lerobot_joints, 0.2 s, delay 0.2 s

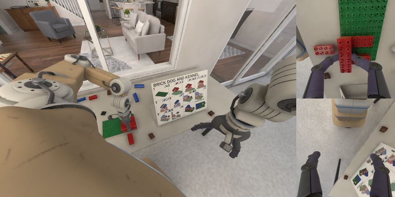R joints 115 -3 -106 95 -71 22 99, 344 -40 243, 0 0 -100, 0 100 0, 126, tips 0 -74 146, 0 74 147. L joints 63 64 -93 134 -77 -29 37, 213 342 62, 1 0 -100, 50 86 0, 25, tips 0 20 145, 0 -21 146. Torso joints 493. Base. Head 42 48. Camera 80 55 640, 49 44 -75, 67 -74 0
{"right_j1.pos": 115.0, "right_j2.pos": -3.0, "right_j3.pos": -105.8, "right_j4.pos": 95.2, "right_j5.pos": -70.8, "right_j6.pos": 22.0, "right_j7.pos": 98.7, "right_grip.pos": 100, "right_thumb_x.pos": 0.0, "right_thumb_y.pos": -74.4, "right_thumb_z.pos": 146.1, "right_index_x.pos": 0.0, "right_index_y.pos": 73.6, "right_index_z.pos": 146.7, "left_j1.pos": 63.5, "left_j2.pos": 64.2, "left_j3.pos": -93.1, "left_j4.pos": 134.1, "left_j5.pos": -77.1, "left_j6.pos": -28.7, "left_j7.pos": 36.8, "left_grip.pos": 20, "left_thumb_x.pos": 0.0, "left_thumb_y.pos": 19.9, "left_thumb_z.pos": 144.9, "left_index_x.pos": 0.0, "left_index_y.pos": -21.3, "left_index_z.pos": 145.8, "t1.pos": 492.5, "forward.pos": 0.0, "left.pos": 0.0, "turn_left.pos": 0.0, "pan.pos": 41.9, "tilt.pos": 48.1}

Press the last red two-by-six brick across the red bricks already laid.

{"right_j1.pos": 115.0, "right_j2.pos": -3.0, "right_j3.pos": -105.8, "right_j4.pos": 95.2, "right_j5.pos": -70.8, "right_j6.pos": 22.0, "right_j7.pos": 98.7, "right_grip.pos": 100, "right_thumb_x.pos": 0.0, "right_thumb_y.pos": -74.4, "right_thumb_z.pos": 146.1, "right_index_x.pos": 0.0, "right_index_y.pos": 73.6, "right_index_z.pos": 146.8, "left_j1.pos": 62.0, "left_j2.pos": 64.6, "left_j3.pos": -92.7, "left_j4.pos": 130.8, "left_j5.pos": -74.3, "left_j6.pos": -27.8, "left_j7.pos": 31.7, "left_grip.pos": 8, "left_thumb_x.pos": 0.0, "left_thumb_y.pos": -8.2, "left_thumb_z.pos": 131.3, "left_index_x.pos": 0.0, "left_index_y.pos": 20.2, "left_index_z.pos": 122.1, "t1.pos": 492.4, "forward.pos": -0.2, "left.pos": 0.0, "turn_left.pos": 0.0, "pan.pos": 41.8, "tilt.pos": 48.1}
